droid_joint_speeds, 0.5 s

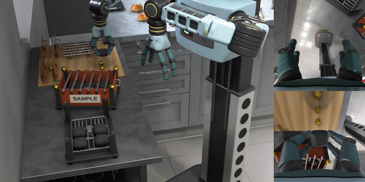R joints 76 108 -82 128 -91 84 46, 309 -427 139, -1 -1 -100, -91 42 0, 36, tips 19 -26 130, 19 27 131, -19 26 131, -19 -26 130. L joints 111 39 -88 111 -69 98 -17, 397 108 296, 0 0 -100, 0 -100 0, 112, tips 19 66 131, 19 -66 131, -19 -66 131, -19 66 131. Torso joints 791. Base. Camera 1172 1101 960, -48 -71 -51, -81 58 -4

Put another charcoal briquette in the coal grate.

[0.08, -0.83, 0.23, -0.18, 0.03, 0.35, 0.63, 0.81, 0.000, 0.000, 0.000, 0.000, 0.000, 0.000, 0.000, 0.000, 0.000, 0.000, 0.000, 0.000, 0.00, 0.00, 0.00, 0.00, 0.00, 0.00, 0.00, 0.00, 0.000, 0.000, 0.000, 0.000, 0.000, 0.000, 0.000, 0.000, 0.000, 0.000, 0.000, 0.000, 0.000, 0.000, 0.000, 0.000]
